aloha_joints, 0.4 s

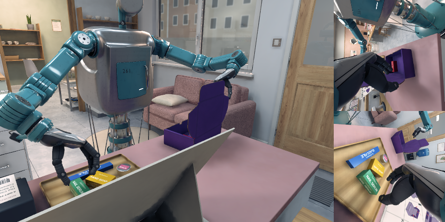R joints 38 51 -1 55 87 -84 -119, 523 -521 885, 48 -6 -88, 13 99 0, 49, tips 16 15 124, 21 79 126, 4 79 125. L joints 69 37 -47 69 104 -88 -121, 570 194 978, 44 -37 -82, 68 73 4, 36, tips 15 -21 124, 21 -73 125, 4 -73 125. Torso joints 306. Base. Camera 1012 -741 1223, -62 72 -31, 76 65 2
[1.199, 0.641, -0.819, 1.209, 1.821, -1.534, -2.105, 0.38, 0.015, -0.021, 0.124, 0.021, -0.073, 0.125, 0.004, -0.073, 0.125, 0.667, 0.888, -0.018, 0.953, 1.522, -1.471, -2.074, 0.51, 0.016, 0.015, 0.124, 0.021, 0.079, 0.126, 0.004, 0.079, 0.125, 0.306, 0.000, 0.000, 0.000]

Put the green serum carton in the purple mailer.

[1.199, 0.641, -0.819, 1.208, 1.821, -1.534, -2.105, 0.38, 0.015, -0.022, 0.124, 0.021, -0.073, 0.125, 0.004, -0.073, 0.125, 0.701, 0.827, -0.043, 0.778, 1.493, -1.423, -2.224, 0.51, 0.016, 0.015, 0.124, 0.021, 0.079, 0.126, 0.004, 0.079, 0.125, 0.306, 0.000, 0.000, 0.000]
